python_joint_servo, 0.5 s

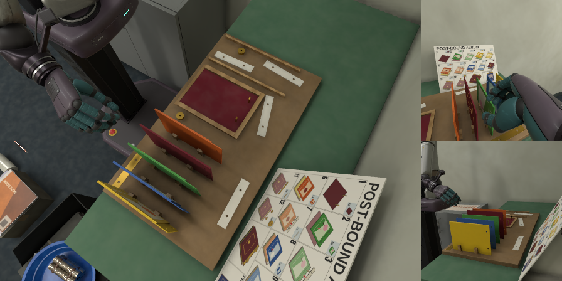R joints 28 14 -32 136 -66 -54 77, 406 -215 227, 59 30 -75, 71 -64 30, 22, tips 15 28 124, 21 65 125, 4 65 125, -12 66 122, -28 68 109. Torso joints 717. Base. Camera 741 -293 702, -21 27 -94, 84 53 -4
arm.servo_j([0.483, 0.238, -0.558, 2.378, -1.160, -0.940, 1.342])
arm.gripper.move(0.022)
arm.move_thumb(0.015, 0.028, 0.124)
arm.move_index(0.021, 0.065, 0.125)
arm.move_middle(0.004, 0.065, 0.125)
arm.move_ring(-0.012, 0.066, 0.122)
arm.move_little(-0.028, 0.068, 0.109)
torso.move(0.717)
base.move(0.000, 0.000, 0.000)

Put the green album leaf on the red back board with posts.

arm.servo_j([0.820, 0.952, -0.058, 2.401, -0.319, -1.623, 1.361])
arm.gripper.move(0.021)
arm.move_thumb(0.015, 0.029, 0.124)
arm.move_middle(0.004, 0.066, 0.125)
